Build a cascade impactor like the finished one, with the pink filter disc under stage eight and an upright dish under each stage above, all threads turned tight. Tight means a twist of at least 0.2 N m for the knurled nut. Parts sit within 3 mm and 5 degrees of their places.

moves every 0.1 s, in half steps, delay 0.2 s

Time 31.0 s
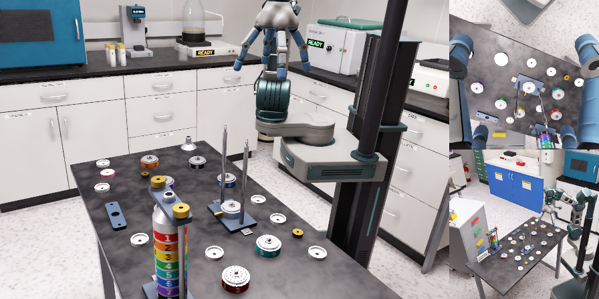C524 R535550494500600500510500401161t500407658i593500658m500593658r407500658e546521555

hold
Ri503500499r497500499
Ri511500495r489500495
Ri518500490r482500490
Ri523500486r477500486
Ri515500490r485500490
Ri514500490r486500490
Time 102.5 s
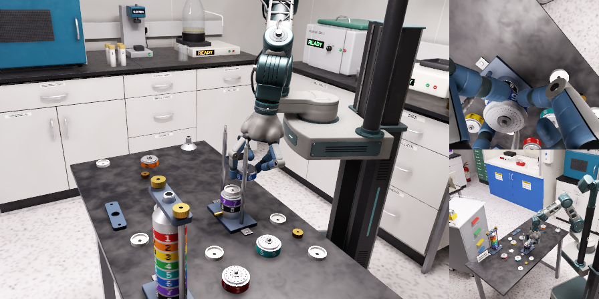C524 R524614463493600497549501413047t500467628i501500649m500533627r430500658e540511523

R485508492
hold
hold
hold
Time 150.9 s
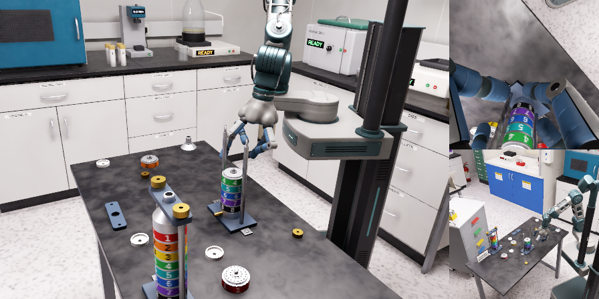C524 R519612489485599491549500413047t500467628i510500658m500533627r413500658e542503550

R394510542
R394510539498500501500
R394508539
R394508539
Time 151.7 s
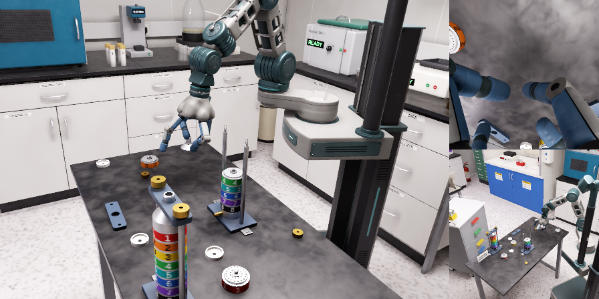C524 R474617508485598491549500413047t500467628i510500658m500533627r413500658e524509553

R394508539
R393508538
R393510538e440546509
R395510536
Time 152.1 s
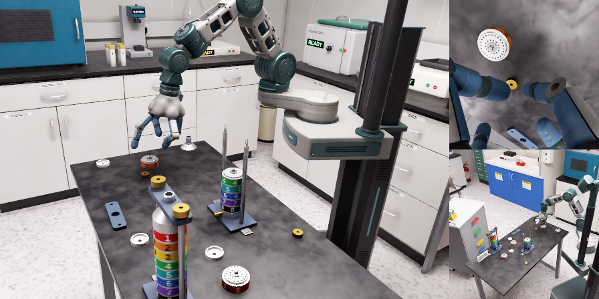C524 R451618516485598491549499413047t500467628i510500658m500533627r413500658e511516554

R396508538
R399508535
R405508533
R424506528
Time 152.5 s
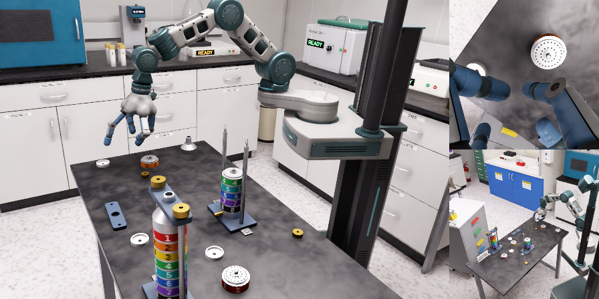C524 R428620524485598491549499413047t500467628i510500658m500533627r413500658e498528555

R447504518
R472502508
hold
hold
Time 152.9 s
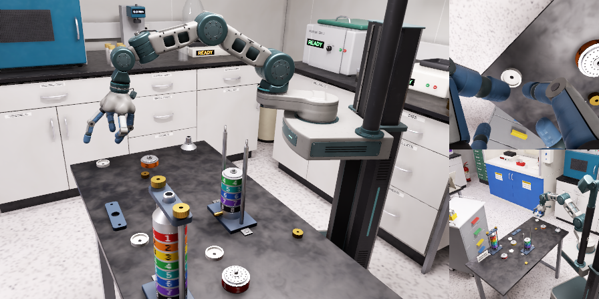C524 R414622530484598491549499413047t500467628i510500658m500533627r413500658e490537555

hold
hold
Ri493500495r503500500
Ri491500495
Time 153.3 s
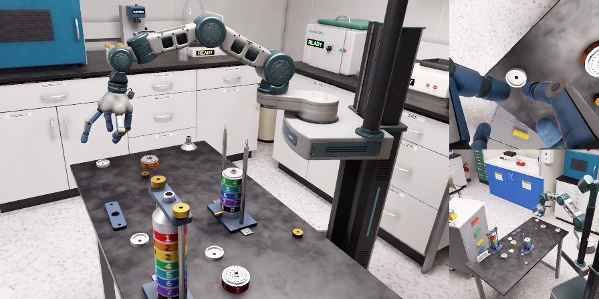C524 R413622530484598491549500413047t500467628i510500658m500533627r413500658e490537555

Ri492500495r503500500
Ri494500495r504500500
Ri496500496r504500500
Ri496500496r504500500
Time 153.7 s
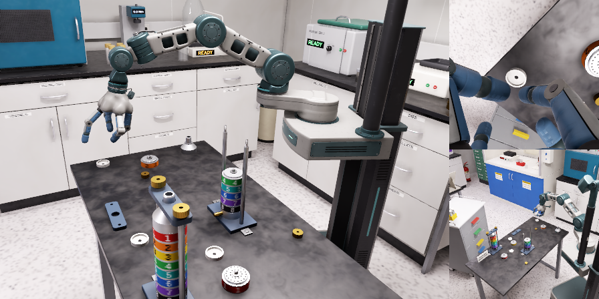C524 R413622530484598491549500413047t500467628i502500653m500533627r417500658e490537555

Ri497500496r504500500
Rr504500500
Rr504500500
Rr504500499
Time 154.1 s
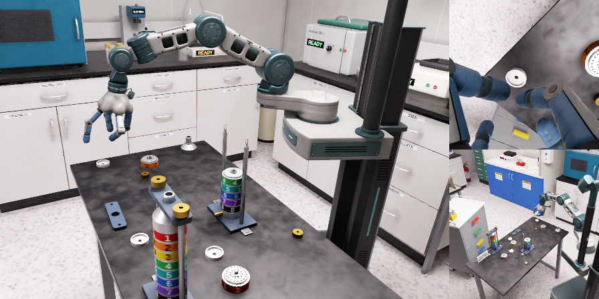C524 R413622530484598491549500413047t500467628i497500648m500533627r422500658e490537555

Rr504500499
hold
R500504500
R498524501
R498548501
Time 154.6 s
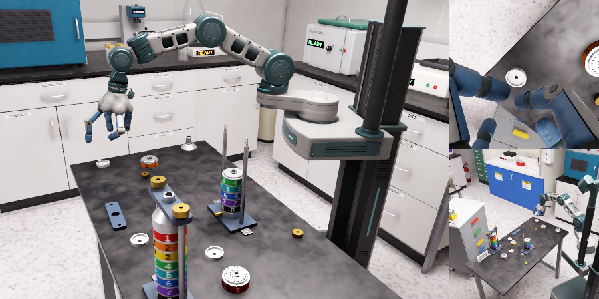C524 R413622530484598491549500413047t500467628i496500646m500533627r427500657e490537555

R498564501
R498566501
R498558501
R499548498
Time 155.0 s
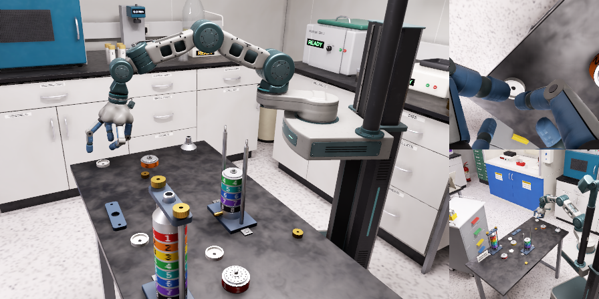C524 R413634530484598491549500413047t500467628i496500646m500533627r427500657e488543554

R500536500
R501524502
hold
R500502500
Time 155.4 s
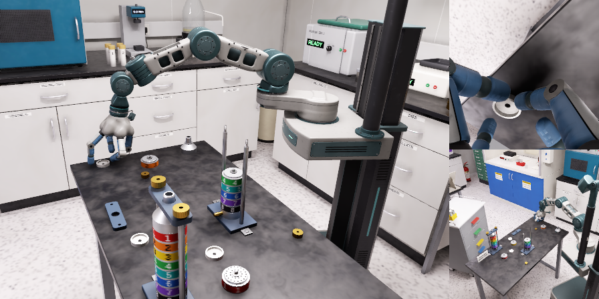C524 R413642530484598491549500413047t500467628i496500646m500533627r427500657e486547554

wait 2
Rr508500501
hold
Rr508500501
Rr508500500
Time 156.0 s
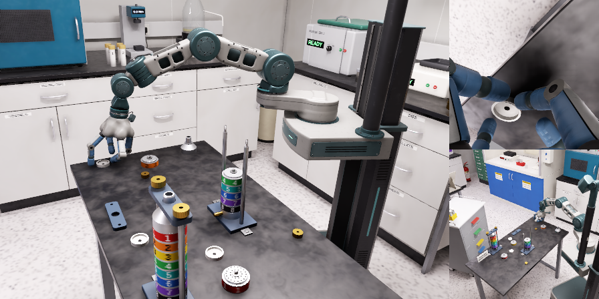C524 R413642530484598491549500413047t500467628i496500646m500533627r431500658e486547554

Rr508500500
Rr508500500
Rr507500500
Ri499500500r507500500
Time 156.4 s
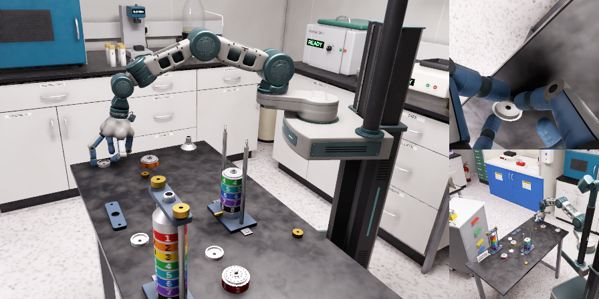C524 R413642530484598491549500413047t500467628i497500646m500533627r440500658e486547554

Rr507500500
Ri497500500
Ri497500499
hold
Ri496500497
R500500500
R500498500
R500492500
R500484500
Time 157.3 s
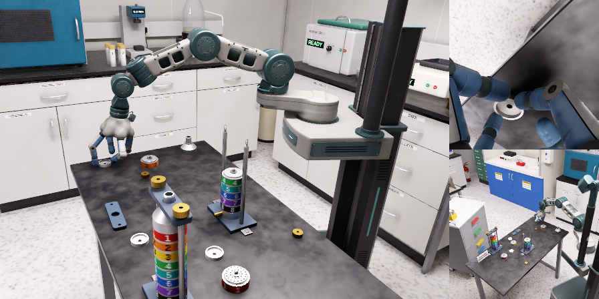C524 R413642530484598491549500413047t500467628i496500647m500533627r442500658e486547554

R503472500
R510460497
R531450487
R556448476
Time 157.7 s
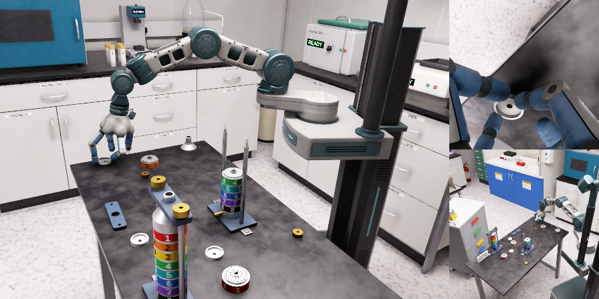C524 R413638530484598491549500413047t500467628i496500647m500533627r442500658e488543554

R579456470
R595468464e560436499
R604476459
R606480461500502497500
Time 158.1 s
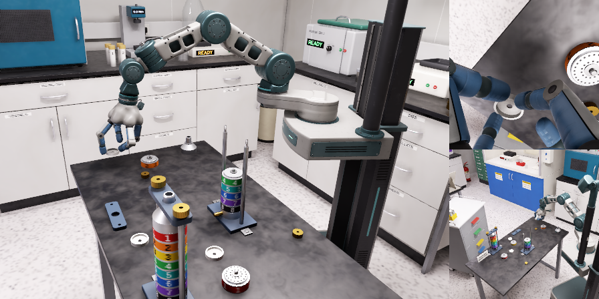C524 R426628525483598491549500413047t500467628i496500647m500533627r442500658e498528554

R606480461
R604480459
R606480458
R606482458
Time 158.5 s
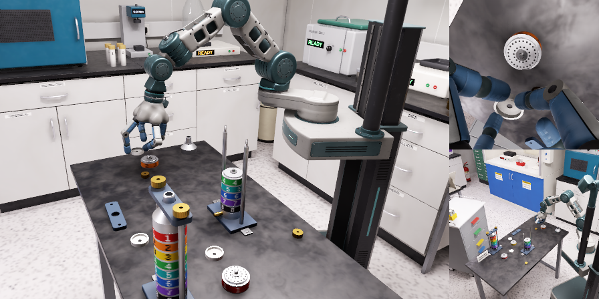C524 R449624516483598491548500412047t500467628i496500647m500533627r442500658e512517553

R604482459502502499500
R604480459
R606480458
R604480459
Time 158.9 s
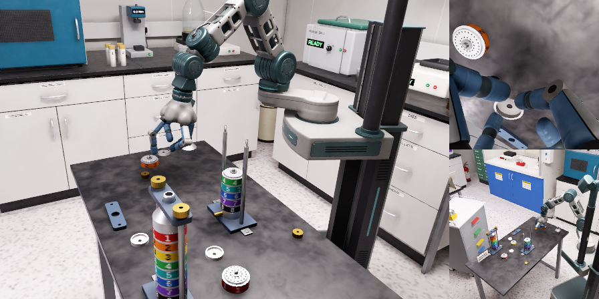C524 R471619507483598491547500412047t500467628i496500647m500533627r442500658e525509551

R604480459
R603480458
R602480456
R602480453
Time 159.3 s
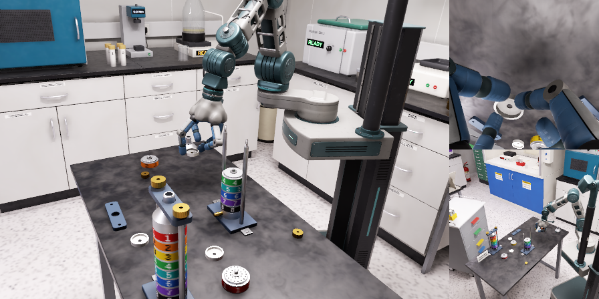C524 R494615499483598491547500412047t500467628i496500647m500533627r442500658e536505551

R601480449499500498500
R594478444
R582474433
R566474423502498499500
